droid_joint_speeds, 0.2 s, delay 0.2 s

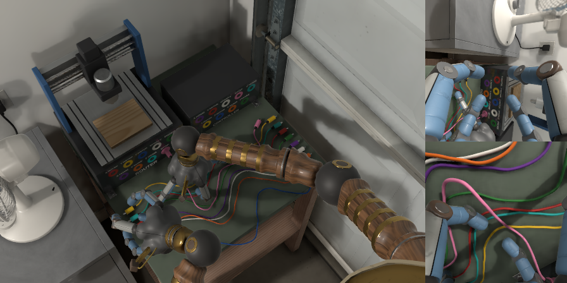R joints 25 54 -77 63 52 -84 36, 786 -147 821, 0 0 -100, 100 0 0, 40, tips 0 -31 161, 144 0 160, 0 29 163, -144 0 159. L joints 35 32 -84 117 -24 -100 -76, 710 86 1043, 79 30 -53, 17 73 66, 62, tips 0 41 179, 41 0 179, 0 -41 179, -41 0 179. Torso joints 449. Base. Camera 156 168 2301, 42 -27 -87, -58 -82 -3

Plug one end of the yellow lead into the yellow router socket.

[0.02, -0.01, -0.01, 0.03, -0.01, -0.01, 0.01, 0.77, 0.000, 0.003, 0.007, 0.000, 0.000, 0.000, 0.000, 0.000, 0.000, 0.000, 0.000, 0.000, 0.00, 0.00, 0.00, 0.00, 0.00, 0.00, 0.00, 0.68, 0.000, 0.000, 0.000, 0.000, 0.000, 0.000, 0.000, 0.000, 0.000, 0.000, 0.000, 0.000, 0.000, 0.000, 0.000, 0.00]
